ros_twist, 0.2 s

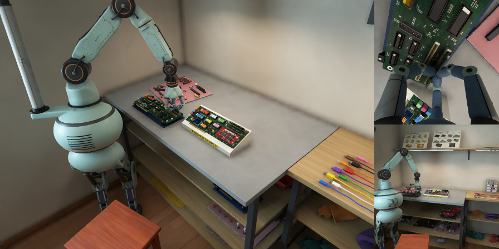R 1 -447 39, 0 1 -100, 58 -82 -1, 3, tips 0 -11 132, 7 5 132, -7 5 132. Base. Camera -1304 -469 805, 83 -2 -55, -7 -100 -6

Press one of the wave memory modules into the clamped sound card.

twist: {linear: {x: 0.000, y: 0.000, z: 0.000}, angular: {x: 0.00, y: 0.00, z: 0.00}}
gripper: {position: 0.000}
thumb: {thumb_x: 0.000, thumb_y: -0.008, thumb_z: 0.004}
index: {index_x: 0.005, index_y: 0.005, index_z: 0.007}
middle: {middle_x: -0.004, middle_y: 0.003, middle_z: 0.005}
cmd_vel: {linear: {x: 0.000, y: 0.000}, angular: {z: 0.00}}
